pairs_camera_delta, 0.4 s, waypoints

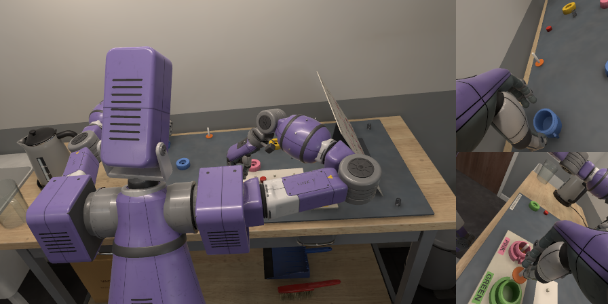R 43 76 1107, 12 79 60, -98 0 18, 0, tips 15 41 125, 24 54 126, 7 54 126, -10 41 61. L -283 -73 1465, 12 80 59, -87 37 -32, 53, tips 15 -13 124, 24 -81 125, 6 -81 125, -10 -41 66. Base. Camera 855, -12 -79 -59

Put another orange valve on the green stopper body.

R: position x=+24 y=+14 z=+16 rotation rx=+0.4 ry=+3.0 rz=+2.2 thumb thumb_x=+1 thumb_y=+5 thumb_z=-1 index index_x=-1 index_y=-4 index_z=-1 middle middle_x=+0 middle_y=-3 middle_z=-1 ring ring_x=+0 ring_y=+0 ring_z=+1 | L: position x=+0 y=+0 z=+0 grip=+1 thumb thumb_x=+0 thumb_y=+0 thumb_z=+0 index index_x=+0 index_y=+0 index_z=+0 middle middle_x=+0 middle_y=+1 middle_z=+0 ring ring_x=+0 ring_y=+0 ring_z=+0 | base forward=+0 left=+0 turn_left=+0.0
